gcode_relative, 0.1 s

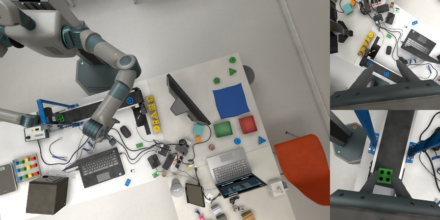R 552 -62 91, -9 19 -98, 92 40 0, 52. L 605 457 459, 1 0 -100, 84 -55 0, 84. Base. Camera 578 756 1462, -9 -1 -100, -3 100 -1

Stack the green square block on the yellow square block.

T1 G91 G1 X-0.8 Y-3.0 Z8.0 A0.0 B0.0 C0.0 S41.7
